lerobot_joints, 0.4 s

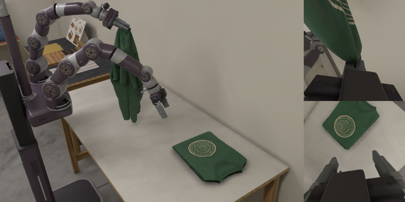R joints 41 42 4 79 1 32 -1, 495 -565 317, 29 -25 -92, -65 -76 0, 94. L joints -45 17 4 65 -1 33 135, 492 -233 679, 63 -61 -48, 73 26 63, 8. Torso joints 824. Base. Camera -229 -1668 1137, 44 75 -50, 84 -54 -6
{"right_j1.pos": 40.9, "right_j2.pos": 41.6, "right_j3.pos": 4.4, "right_j4.pos": 78.8, "right_j5.pos": 0.6, "right_j6.pos": 32.5, "right_j7.pos": -1.0, "right_grip.pos": 100, "left_j1.pos": -44.5, "left_j2.pos": 17.3, "left_j3.pos": 3.7, "left_j4.pos": 65.0, "left_j5.pos": -1.0, "left_j6.pos": 32.6, "left_j7.pos": 135.0, "left_grip.pos": 9, "t1.pos": 823.7, "forward.pos": 0.0, "left.pos": 0.0, "turn_left.pos": 0.0}

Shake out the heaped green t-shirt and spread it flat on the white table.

{"right_j1.pos": 40.9, "right_j2.pos": 41.7, "right_j3.pos": 4.4, "right_j4.pos": 78.7, "right_j5.pos": 0.6, "right_j6.pos": 32.6, "right_j7.pos": -1.0, "right_grip.pos": 100, "left_j1.pos": -44.9, "left_j2.pos": 13.7, "left_j3.pos": 10.0, "left_j4.pos": 74.9, "left_j5.pos": 0.3, "left_j6.pos": 22.5, "left_j7.pos": 134.6, "left_grip.pos": 5, "t1.pos": 823.7, "forward.pos": 0.0, "left.pos": 0.0, "turn_left.pos": 0.0}
